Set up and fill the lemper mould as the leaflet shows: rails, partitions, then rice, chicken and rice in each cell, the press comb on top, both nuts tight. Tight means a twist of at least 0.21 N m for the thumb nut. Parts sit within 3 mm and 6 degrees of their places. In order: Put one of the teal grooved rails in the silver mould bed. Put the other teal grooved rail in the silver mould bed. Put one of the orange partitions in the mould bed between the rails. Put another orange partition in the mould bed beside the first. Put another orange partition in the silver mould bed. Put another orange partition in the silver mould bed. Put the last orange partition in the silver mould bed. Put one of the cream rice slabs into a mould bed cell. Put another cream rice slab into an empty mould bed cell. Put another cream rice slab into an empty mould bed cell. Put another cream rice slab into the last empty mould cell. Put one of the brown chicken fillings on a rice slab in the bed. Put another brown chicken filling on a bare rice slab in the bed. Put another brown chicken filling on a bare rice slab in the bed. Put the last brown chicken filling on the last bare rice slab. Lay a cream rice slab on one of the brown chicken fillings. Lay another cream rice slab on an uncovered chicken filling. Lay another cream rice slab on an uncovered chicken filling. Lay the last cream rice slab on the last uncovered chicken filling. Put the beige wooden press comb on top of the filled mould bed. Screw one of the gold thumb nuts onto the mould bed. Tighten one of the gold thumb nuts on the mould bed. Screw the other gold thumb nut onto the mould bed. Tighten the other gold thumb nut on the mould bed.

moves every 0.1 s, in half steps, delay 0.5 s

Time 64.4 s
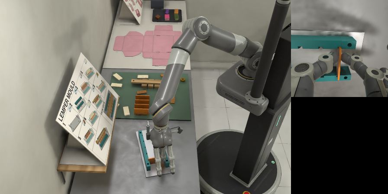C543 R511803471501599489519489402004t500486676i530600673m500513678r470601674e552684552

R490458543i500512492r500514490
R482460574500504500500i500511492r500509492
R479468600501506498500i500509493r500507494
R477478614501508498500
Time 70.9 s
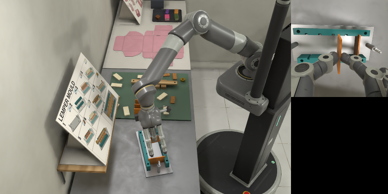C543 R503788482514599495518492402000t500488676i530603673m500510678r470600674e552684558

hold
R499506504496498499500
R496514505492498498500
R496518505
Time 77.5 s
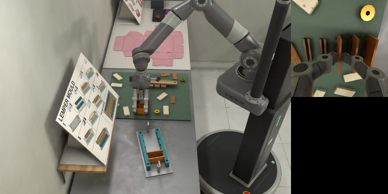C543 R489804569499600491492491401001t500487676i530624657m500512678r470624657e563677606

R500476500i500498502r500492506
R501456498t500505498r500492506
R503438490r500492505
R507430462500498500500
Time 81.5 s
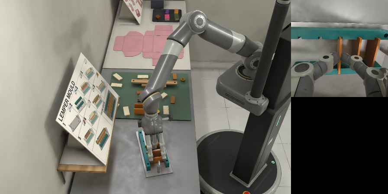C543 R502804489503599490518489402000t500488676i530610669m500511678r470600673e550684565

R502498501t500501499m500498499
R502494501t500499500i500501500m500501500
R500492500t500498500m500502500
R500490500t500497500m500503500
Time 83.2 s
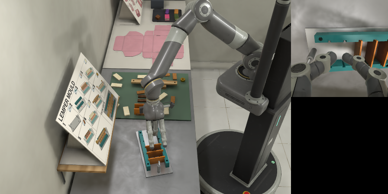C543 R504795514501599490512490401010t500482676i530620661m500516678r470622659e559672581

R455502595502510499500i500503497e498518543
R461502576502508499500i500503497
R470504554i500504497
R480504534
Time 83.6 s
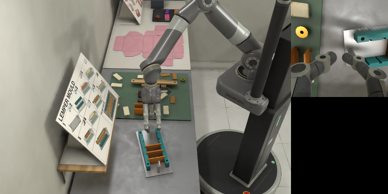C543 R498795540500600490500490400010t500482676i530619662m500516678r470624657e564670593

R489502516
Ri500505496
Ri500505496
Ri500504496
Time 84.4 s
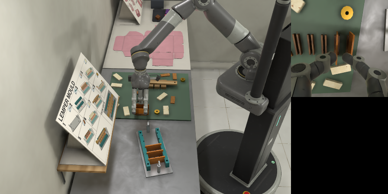C543 R488796560500600492494492401010t500482676i530621660m500516678r470625657e563674602

R500530500
R500522500
R502516501i500503497
R502508501
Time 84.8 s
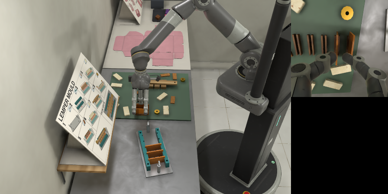C543 R488798560499600492494492401010t500482676i530621660m500516678r470625657e563675602

R500502500
Ri500503497
hold
Rt500504500i500506495m500495500
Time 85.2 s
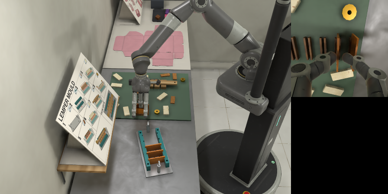C543 R488804560499600492493491401010t500482676i530620661m500516678r470625657e560677602

Rt500505500m500494500
Rt500505500
Rt500505500m500494500
Rt500501500m500497499
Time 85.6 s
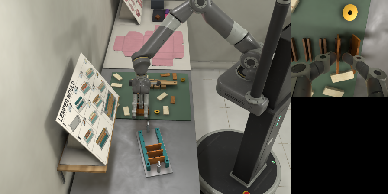C543 R488804560499600492493491401010t500482676i530619662m500516678r470625657e560678602

R500490500t500503499i500499501m500493497r500498502
R500474500t500504498i500495505m500491496r500494505
R501450498t500506497i500492507m500491496r500491507
R503432488499500498500i500491507r500492507
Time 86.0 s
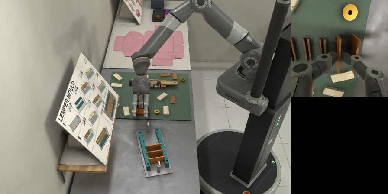C543 R488804560499600492493491401002t500486676i530624658m500511679r470625657e560678602

R509424455499496498500i500492506r500492506
R515426421499492496500r500492506
R521440394500486494500i500494504
R522460381500484492500i500494504r500494504
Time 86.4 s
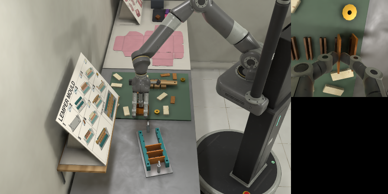C543 R488800560499600492493492401000t500486676i530621660m500510678r470621660e563675602

R523482373501482490500
R523496371501482490500i500496503
R525510372500482492500
R523522378500484494500
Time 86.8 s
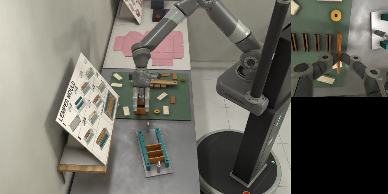C543 R491784548501600491497491400000t500487676i530612667m500510678r470611668e566669595

R520534397502488494500i500502499r500498501
R514538423501492496500
R510536453498496499500i500504497
R507530477r500498501
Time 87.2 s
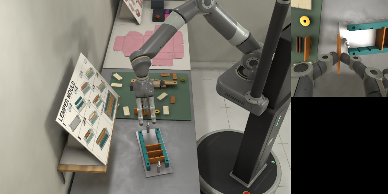C543 R496781520509599492510491401000t500487676i530607671m500510678r470607671e558673580

R502516494
R500506500i500499501r500498501
Ri500496502r500498501
Ri500497502
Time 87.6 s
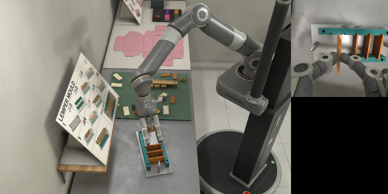C543 R500789499514599494518492402000t500487676i530609670m500510678r470605672e552681569

Ri500500499r500498501
R499504502496500499500i500498501
R499510504494500498500
R497514503i500495503r500498500e490514512
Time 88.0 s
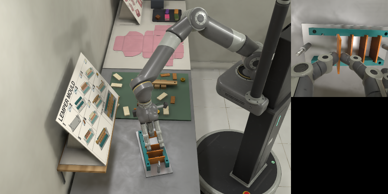C543 R500792498513599494518491402000t500487676i530610669m500510678r470603672e551682568

R496514499
R496516499
R498518501499502502500
R502520501498502508500
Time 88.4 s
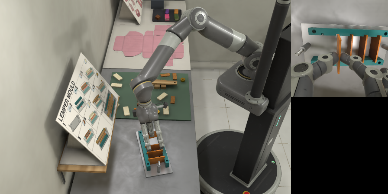C543 R500792498514599492518490402000t500487676i530606671m500510678r470602673e551683570

R508524500498500514500
R510528501497500516500
R510528503496500513500
R505522504498500508500
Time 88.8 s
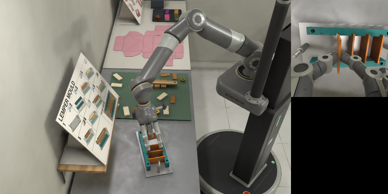C543 R499796498514599491517489402000t500487676i530602673m500510678r470600673e549685570

R501512502
hold
R500502500
hold
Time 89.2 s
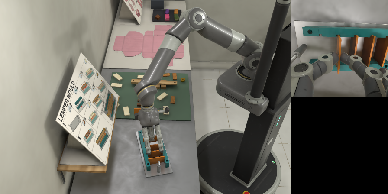C543 R500802498505599489518489402000t500487676i530602673m500510678r470600673e551683572

hold
R500498500t500504499i500499500m500493498
R500496500t500501499m500498499
R500494500t500499500i500501500m500501500
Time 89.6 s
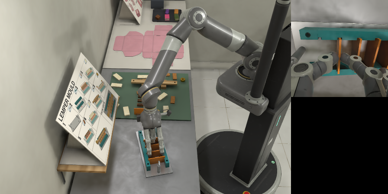C543 R501804498503599489519488402000t500487676i530602673m500510678r470600673e551683572

R500492500t500498500i500501500m500502500
R500490500t500497500m500503500
R500486500t500496500m500504500
R502480501i500502498m500505500r500503498
R501474504t500499500i500512492m500503500r500512493
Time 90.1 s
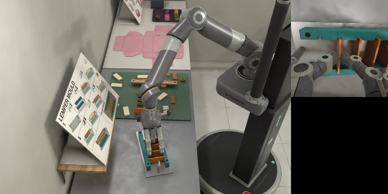C543 R501804498503599489519488402001t500486676i530601673m500510679r470600673e551683572

R501464517500512500500i500515490r500514491
R503454534500528500500i500516489r500518488
R504458551500556500500i500512491m500500499r500513491
R503470561500582500500r500510494
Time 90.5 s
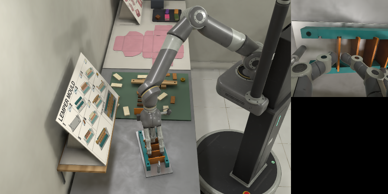C543 R501801498502599489518489402009t500483676i530602673m500514679r470600673e552681572

R501482561502594499500i500504496r500506496
R501488554502598499500i500502498
R498492549501598498500r500501499
R494492548501596498500
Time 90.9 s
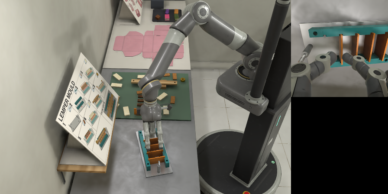C543 R501793504500599488503488401010t500482676i530618663m500516679r470616663e558673576

R492494548501598498500i500505496
R490496543502598501500r500503497
R488500540502598501500i500503497e511492478
R486500540501598498500e504498480
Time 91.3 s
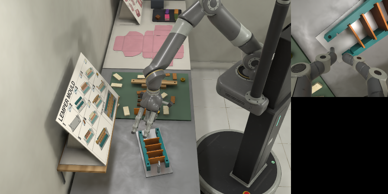C543 R501789518492599492430489430010t500482676i530621660m500516678r470625657e568663574

R481502542501596498500e499502477
R478502539500596500500e495506476
R474504538500596500500e490512478
R471506542500598500500e483516480
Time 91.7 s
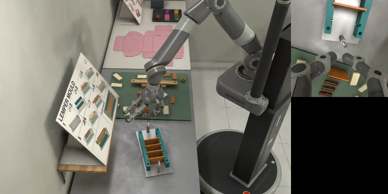C543 R499788527490599498401490488010t500482676i530625657m500516678r470621660e572660570

R468510545501598498500
R464512546500594500500
R462516543502582501500
R465518540502566501500
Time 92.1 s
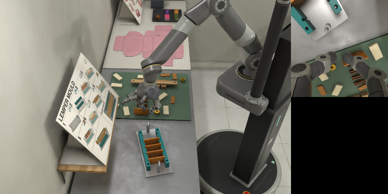C543 R495789536492600505420491559010t500482676i530625656m500516678r470622659e571661565

R475522530500540500500
R484522520500518500500
R493514510499506502500
hold
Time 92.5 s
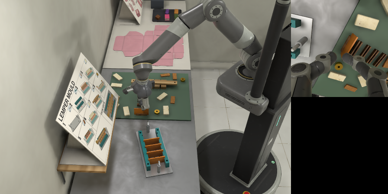C543 R487791546498600508479492598010t500482676i530625656m500516678r470622659e565666562

hold
hold
R501514502498500499500
R502526507494500500500
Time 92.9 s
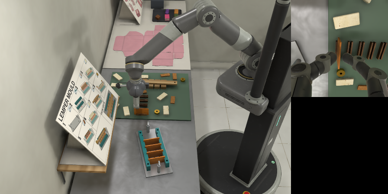C543 R482796551501600509507491599010t500483676i530625656m500516678r470622659e561671562

R502532507
R501528502
R502524499
R500516500
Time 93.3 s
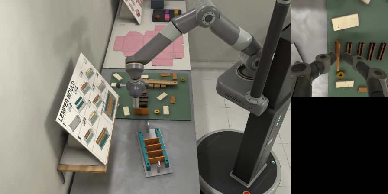C543 R482797551501600508507492599010t500483676i530625656m500516678r470622659e561671562

R499508502
R500502500
hold
hold
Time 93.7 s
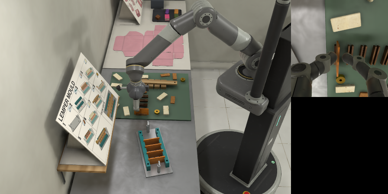C543 R482803552500600505506495600010t500483676i530625656m500516678r470622659e558673563

Rt500505500m500497500r500503497
Rm500496500
Rt500505500m500496500
Rt500505500m500496500r500503497
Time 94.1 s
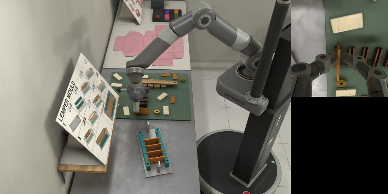C543 R482804552500600505507495600010t500483676i530625656m500516678r470622659e558674563

Rt500505500m500495500
R502490501t500502499i500499501m500497499r500503497
R502476501t500504497i500493506m500493496r500499500
R500454500t500504497r500496503
R502436494500494500500t500507498i500493506m500491497r500494504
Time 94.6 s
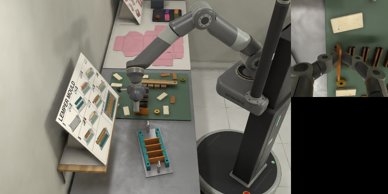C543 R482804552500600505507495600003t500487676i530625656m500513678r470622660e558674563

R511426478500466500500t500506498i500492506m500492498r500496503
R519428464499434502500i500492506r500499501
R523442457499416502500i500492506r500501499
R523462457499410502500i500492505
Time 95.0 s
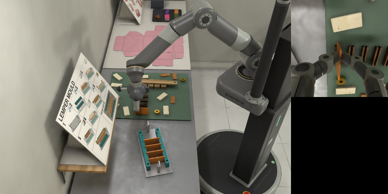C543 R483799552500600505507495600000t500488676i530620661m500511677r470617664e560671563

R521476458499408502500i500493504
R520482462499406502500i500495503r500497502
R519488464498406501500i500495503r500495503
R518492466496408501500i500495503
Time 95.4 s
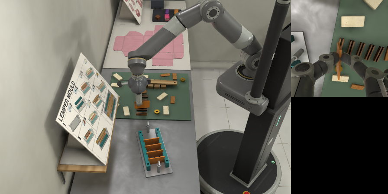C543 R485785546497600505473495596000t500488676i530613666m500511678r470610669e569663565

R518494466496408501500e498500535
R516496465496406501500r500497502
R516498467496406501500
R516500465496408499500
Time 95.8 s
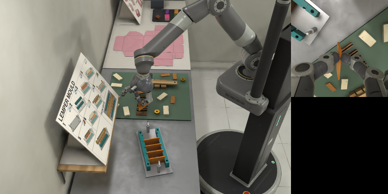C543 R490780537493600501416493554000t500488676i530605671m500511678r470610669e573659569

R516500465496408499500
R517500463494408498500
R518500461497408497500
R518502459497406497500
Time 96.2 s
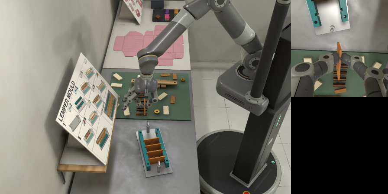C543 R494779529494600493401493486000t500488676i530601674m500511678r470605672e572660576

R520504454497406497500
R522510454499410498500
R520530460499424498500
R513550470499442498500
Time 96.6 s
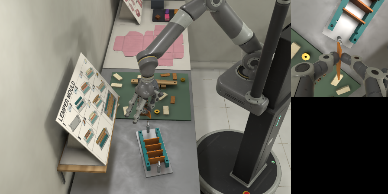C543 R497779521501599488434492425000t500488676i530601674m500511678r470604672e567664580

R506550485501468498500
R502536494
R502518499
hold
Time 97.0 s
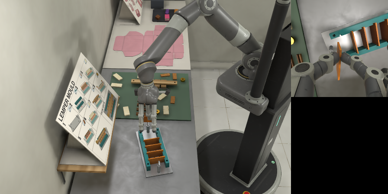C543 R502781512511599491498491400000t500488676i530601674m500511678r470604673e559672578

hold
hold
R499506504495500503500
R496512505491500504500
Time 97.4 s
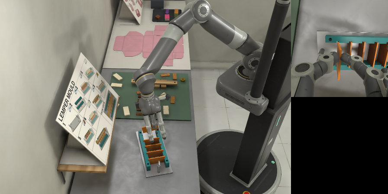C543 R503790508514599494518492402000t500488676i530601674m500511678r470604673e555677576

R496514505
R496516501
R494516498498500499500
R496516499498500501500
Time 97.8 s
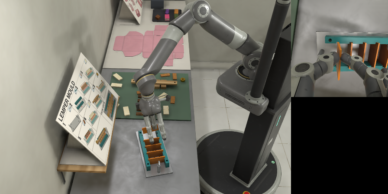C543 R503791509513599493518490402000t500488676i530601674m500511678r470604673e555677577

R501522502498500508500
R510528503498500514500
R512530501497500516500
R510530503496500513500e506496508
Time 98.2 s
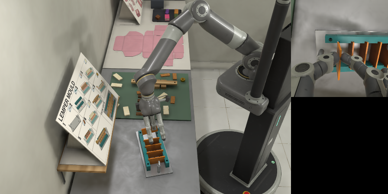C543 R502794509512599490518488402000t500488676i530601674m500511678r470604673e554679579

R504524501497500510500e500502506
R502514501
hold
hold
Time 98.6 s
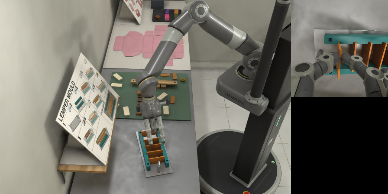C543 R503800509506599488519487403000t500488676i530601674m500511678r470604673e555677579

hold
Rt500503499m500495498
R500496500t500499500m500499500
R500494500t500498500m500502500
